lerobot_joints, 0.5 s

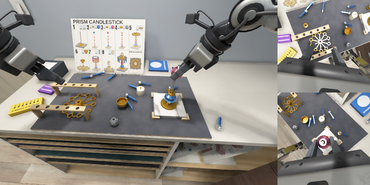R joints 116 49 -107 111 -72 58 -2, 458 -108 188, 25 43 -87, 87 -50 0, 40. L joints 138 80 -123 122 -80 74 10, 407 295 191, 36 -22 -91, -52 -85 0, 58. Torso joints 334. Base. Head 3 44. Camera 122 5 411, 72 4 -69, 6 -100 0
{"right_j1.pos": 116.3, "right_j2.pos": 49.0, "right_j3.pos": -106.5, "right_j4.pos": 110.6, "right_j5.pos": -72.2, "right_j6.pos": 57.8, "right_j7.pos": -1.5, "right_grip.pos": 36, "left_j1.pos": 138.3, "left_j2.pos": 79.8, "left_j3.pos": -122.6, "left_j4.pos": 122.0, "left_j5.pos": -79.5, "left_j6.pos": 73.9, "left_j7.pos": 9.9, "left_grip.pos": 53, "t1.pos": 333.5, "forward.pos": 0.0, "left.pos": 0.0, "turn_left.pos": 0.0, "pan.pos": 3.3, "tilt.pos": 43.9}

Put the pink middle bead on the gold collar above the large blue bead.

{"right_j1.pos": 110.4, "right_j2.pos": 48.9, "right_j3.pos": -112.9, "right_j4.pos": 113.0, "right_j5.pos": -81.0, "right_j6.pos": 48.4, "right_j7.pos": 0.6, "right_grip.pos": 27, "left_j1.pos": 138.2, "left_j2.pos": 79.9, "left_j3.pos": -122.7, "left_j4.pos": 122.1, "left_j5.pos": -79.6, "left_j6.pos": 73.8, "left_j7.pos": 9.9, "left_grip.pos": 53, "t1.pos": 334.2, "forward.pos": 0.0, "left.pos": 0.0, "turn_left.pos": 0.0, "pan.pos": 3.2, "tilt.pos": 43.9}
